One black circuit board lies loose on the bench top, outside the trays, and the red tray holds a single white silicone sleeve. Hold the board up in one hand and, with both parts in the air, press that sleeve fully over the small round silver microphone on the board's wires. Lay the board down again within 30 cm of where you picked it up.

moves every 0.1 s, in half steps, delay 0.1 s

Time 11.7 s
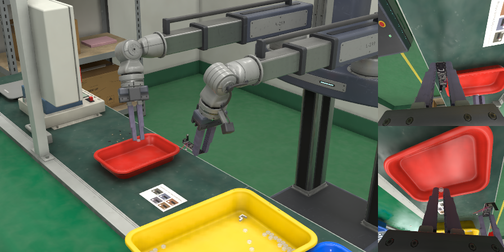C525 R466656562510591459597500524009e480599603 L507658546482594530415500447020e539599543

R553484507487508495500 L465500529496534498500
R554488510493508496500 L466500527499536497500
R559492508495508497500 L466500527499536497500
R563494505498506499500 L468500526499532497500
R552498495500504500500 L477500519498522499500
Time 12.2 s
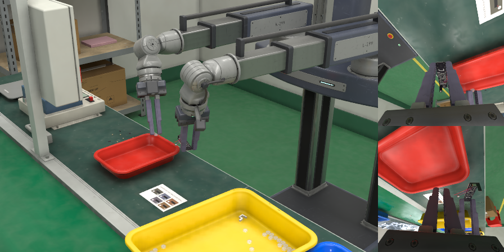C525 R479653564510586449598499518009e493599611 L499659553493595531404501473020e525599546

R534502486504502502500 L488498510498512499500
R519504481506500501500 L496498503500504500500
R515506480506500501500
R512504486506500501500
R509504491
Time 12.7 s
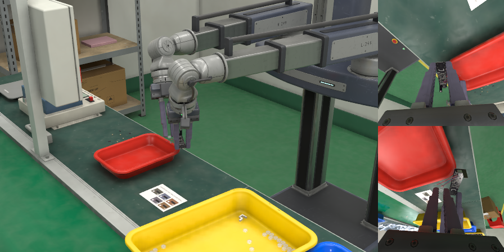C525 R487654561508587451599499516009e501599608 L496659555497595531401502484020e520599548

hold
R503500499502500501500
hold
hold
hold
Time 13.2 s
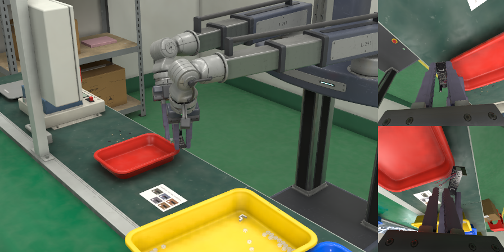C525 R488655559508588454599500516009e502599605 L496659555497595531401502483020e520599548

R497500501503500499500
R497504501504500500500
R497506501508500502500
R500506500508500502500
R500504500506500501500 L502498501
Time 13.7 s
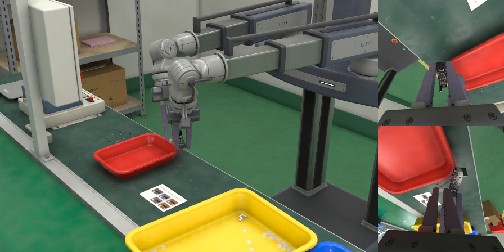C525 R488656559508590456599499516009e502599604 L496659555497595531401502483020e520599548

R500502500504500500500
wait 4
R502498501
hold
hold
hold
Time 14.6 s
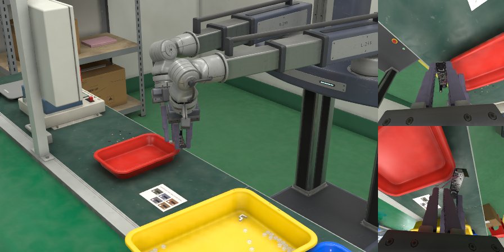C525 R488657559507591460599499516009e502599602 L496659555497595531401502483020e520599548

R502498501500500500510
R501498503500500500506
hold
hold
hold
hold
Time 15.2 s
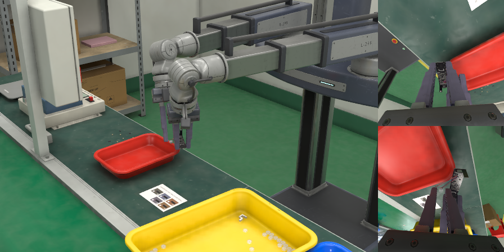C525 R488657560507591460599499516015e502599602 L496659555497595531401502483020e520599548

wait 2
R500496500498502495500 L500500500498500499500
R499492502495504488500 L500500500496500498500
R498488504495506479500
R499486506497508471503 L502498501502500501500
R499484506500510464500 L503494499505500503500
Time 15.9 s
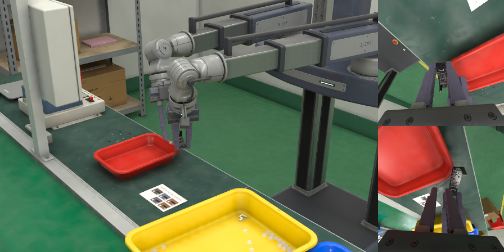C525 R488655560515589457599490513015e498599603 L496659555497595530401503483020e519599549

R496482507504510462500 L503492499508500506500
R495480506507512461500 L502488501512500508500
R495478506508514462500 L502486501513500509500
R497476505508516463500 L500482500514500512500
R497472505509516464500 L500482500515500514500
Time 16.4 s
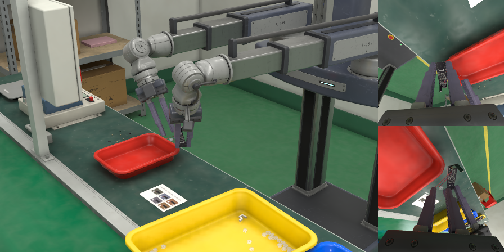C525 R486651562538582458591459502018e484600603 L496657555492592538401498483020e522600545

R500470504507518465500 L501480503515500514500
R498468504507520465500 L500478504515500514500
R497466505508522466500 L499476502517500515500
R498466504508522466500 L499472502517500515500
R498466504508522468500 L499470502517500515500
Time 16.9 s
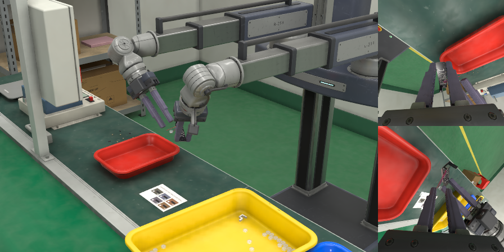C525 R486644563554571455574435484018e474600605 L496653555481585550402488483020e528600539

R497466505508524468500 L500468504519500516500
R497466505507524470500 L500468504519500516500
R498466504507526470500 L498466504518500514500
R502466501507528470500 L498466504518500514500
R506466496507528472500 L497464505519502512500
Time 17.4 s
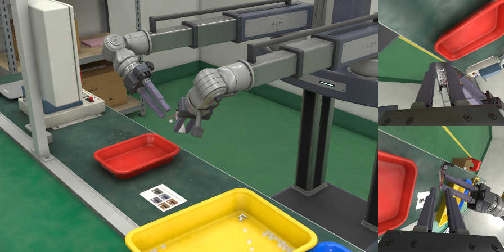C525 R485637563561559447549419467018e469600609 L495646556471573562404479480020e533600534

R512478490506520480500 L500470504515502510500
R514488487504514488500 L499476502512500506500
R514496485503506495500 L501484503507500504500
R514500489503502499500 L501490503505500503500
R511502492502500501500 L502492501
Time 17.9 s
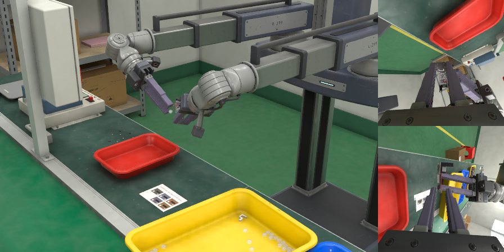C525 R487633561560554441533416458018e471600612 L495640557467564569406475478020e535600530

R507500495502500501482
R505500496 L500496500
hold
R503498499
hold
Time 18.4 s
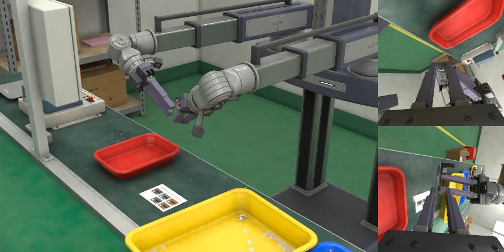C525 R489634559560555442534416457016e472600610 L495639557467563570406475478020e535600529

hold
hold
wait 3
R502498501500500500513
hold
hold
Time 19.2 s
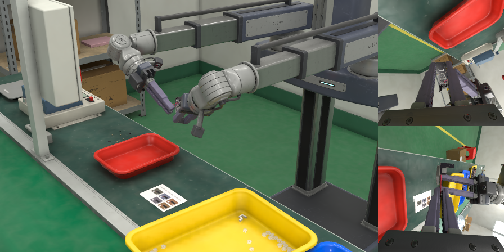C525 R489634559560554441534416457004e473600610 L495639557467563570406475478020e535600529

hold
hold
hold
R498496504
R491490509496500498500
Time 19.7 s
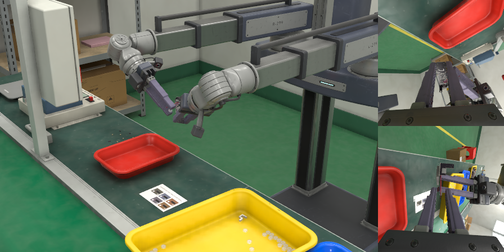C525 R489634559560554442534416457017e473600610 L495639557467564570406475478020e535600529

R484484519494502495500 L503500499
R478478529493502492500 L502502496496500498500
R480480539495504493507 L504518484490502493500
R486488549497508496500 L504538466479504485500
R492494554498514499515 L506552454471506478500
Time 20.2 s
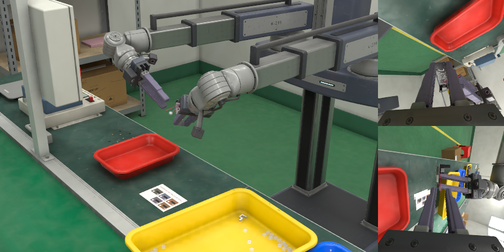C525 R484631566561549438529413460017e468600616 L495642555469567567405477480020e534600529

R494496551499516502500 L507554447468506475500
R495498545499516502522 L510550446466506474500
R495498536500516500500 L509546444466504474500
R498498526500512500505 L508538450469504477500
R498498513500508500500 L506528458472504481500
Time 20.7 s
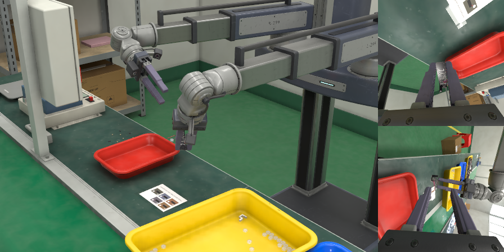C525 R483630577552549430523413457040e473600630 L497654542488587547401493488020e525600527

R500498504 L506518467479504485500
L504512475486502488500
L503506486490502493500
L503502495
hold
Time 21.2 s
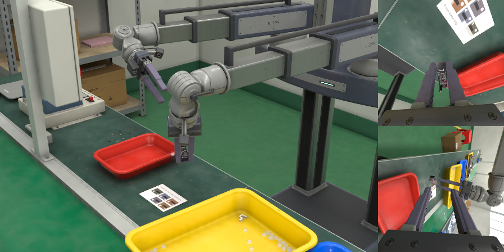C525 R483630578551549429523413456040e474600633 L498659535499594534400502491020e519600528

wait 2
R502502501 L500502500
R502516501e502518501 L500514500e500518500
R502534501e503534499 L500534500e500534500
R500550500e503546499 L502550501e501546503
R500556500e504550497 L502556501e500550504
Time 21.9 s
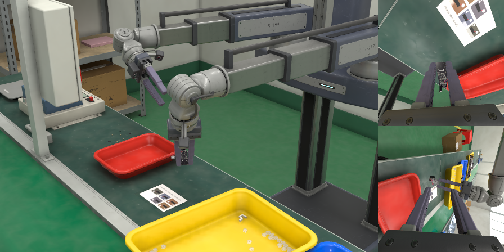C525 R483633578551549429523413456040e474603633 L498662535499594534400502491020e519603528

R502554501e503550499 L502554501e500550504
R502546501e502550501 L500546500e499550497
R502528501e501534503 L500530500e500534496
hold
hold
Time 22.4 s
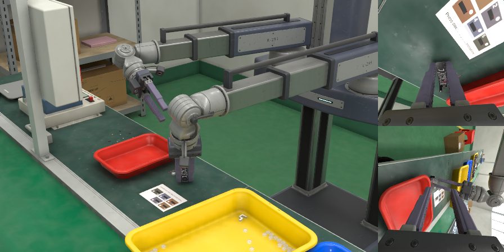C525 R483645578551549429523413456040e474615633 L498674535499594534400502491020e519615528

hold
hold
L502498501500500500517
hold
hold
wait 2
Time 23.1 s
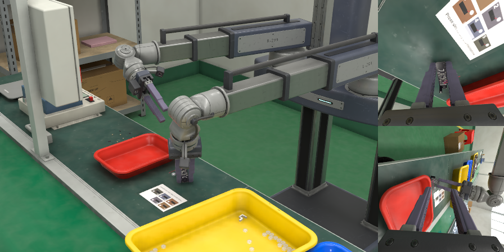C525 R483645578551549429523413456040e474615633 L498674535499594534400502491023e519615528

hold
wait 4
R501494498 L499494502
R501482498e500482500 L499480502e500482500
R500462500e500466500 L500462500e500466500
R502446501e501454503 L503446499e500454496
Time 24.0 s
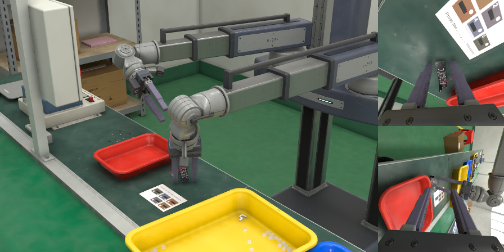C525 R483644578551549429523413456040e474614632 L498673535499594534400502491037e519614529

R502440501e500450504 L503440499e501450494
R502442501e501450503 L502442501e500450496
R502452501e502452501 L502450501e499452502
R502468501e503466499 L502466501e500466504
hold
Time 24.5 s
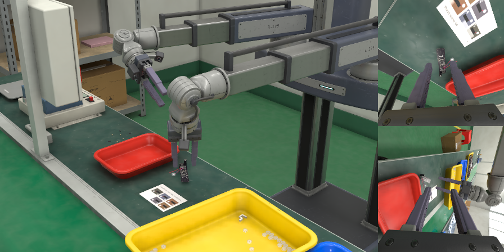C525 R483632578551548429522413457040e474601633 L498660535499594535400502491037e519601528

hold
hold
hold
hold
hold
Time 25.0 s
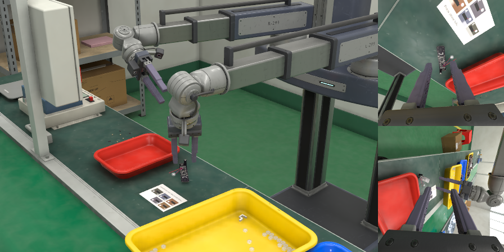C525 R483631578551549429523413456040e474600633 L498659535499594534400502491037e519600528

hold
hold
hold
hold
hold
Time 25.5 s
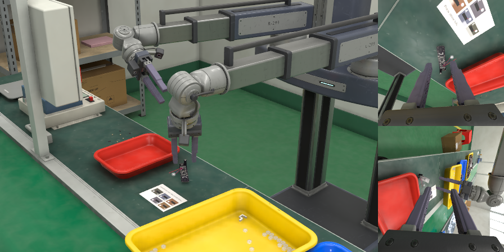C525 R483631578551549429523413456040e474600633 L498659535499594534400502491037e519600528

done
